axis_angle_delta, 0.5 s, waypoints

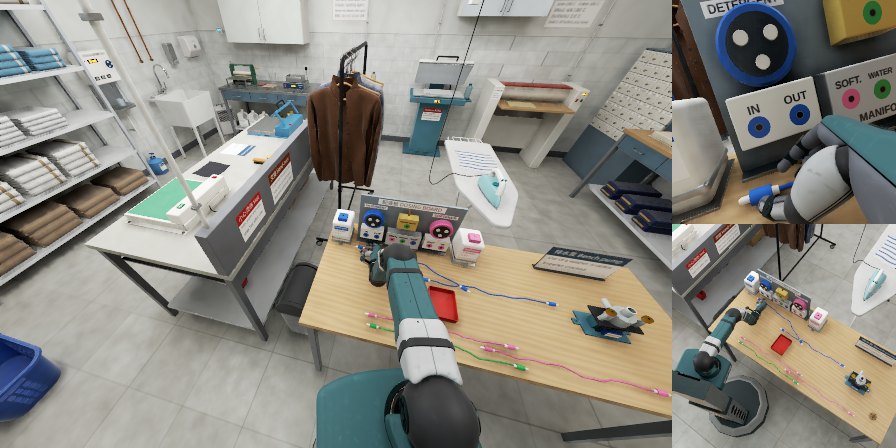R 774 -37 827, 75 46 -48, 60 -77 19, 19, tips 15 23 124, 15 71 125, 6 44 74. Base. Camera 22 167 1726, 72 -5 -69, -7 -100 0

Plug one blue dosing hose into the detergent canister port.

position: 1.7 1.2 -0.9; rotation: -0.06 0.14 0.99 1.2; gripper: 1.9; index: 0.0 0.0 0.0; middle: 0.0 0.0 -0.1
